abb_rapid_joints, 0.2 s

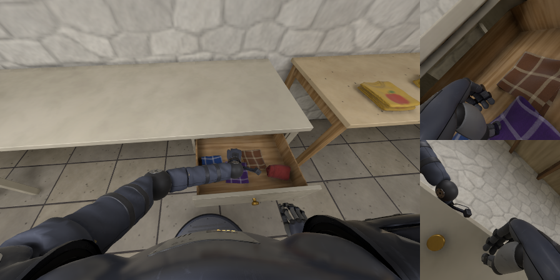R joints -5 60 -100 97 -99 -109 140, 196 -313 716, 87 0 -50, 50 0 87, 3, tips 15 38 124, 21 56 125, 4 56 126, -12 57 122, -28 59 109. L joints 40 -9 -93 60 -7 -58 85, 477 -185 626, 18 -5 -98, -94 28 -18, 32, tips 15 -23 124, 21 -71 125, 4 -71 125, -13 -71 122, -28 -73 109. Torso joints 654. Base. Head -5 55. Camera 122 -7 1355, 57 -5 -82, -9 -100 0
T_ROB_R: MoveAbsJ [-5.2,59.6,-99.6,97.2,-99.2,-109.1,140.0], vmax, fine, tool0;
T_ROB_R: g_MoveTo 3.2;
T_ROB_R: Set_thumb [15.3,38.1,124.4];
T_ROB_R: Set_index [21.0,56.0,125.4];
T_ROB_R: Set_middle [4.1,56.5,125.5];
T_ROB_R: Set_ring [-12.2,57.0,121.8];
T_ROB_R: Set_little [-27.7,59.2,109.3];
T_ROB_L: MoveAbsJ [40.2,-9.3,-93.4,59.9,-7.4,-57.5,84.6], vmax, fine, tool0;
T_ROB_L: g_MoveTo 32.4;
T_ROB_L: Set_thumb [14.9,-23.3,124.3];
T_ROB_L: Set_index [20.9,-70.6,125.3];
T_ROB_L: Set_middle [3.8,-70.8,125.4];
T_ROB_L: Set_ring [-12.7,-71.4,121.7];
T_ROB_L: Set_little [-27.6,-72.8,109.1];
Set_torso [654.0];
Set_base [0.0,0.0,0.0];
Set_head [-5.0,55.0];

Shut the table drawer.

T_ROB_R: g_MoveTo 3.4;
T_ROB_R: Set_thumb [15.4,37.7,124.4];
T_ROB_R: Set_index [21.0,56.2,125.5];
T_ROB_R: Set_middle [4.1,56.5,125.7];
T_ROB_R: Set_ring [-12.3,57.3,121.8];
T_ROB_R: Set_little [-27.7,59.1,109.3];
T_ROB_L: MoveAbsJ [40.7,-8.3,-92.9,62.5,-7.2,-59.0,83.9], vmax, fine, tool0;
T_ROB_L: g_MoveTo 32.5;
T_ROB_L: Set_thumb [15.0,-23.1,124.3];
T_ROB_L: Set_index [20.9,-70.7,125.2];
T_ROB_L: Set_middle [3.9,-70.9,125.4];
T_ROB_L: Set_ring [-12.6,-71.5,121.7];
T_ROB_L: Set_little [-27.5,-72.7,109.1];
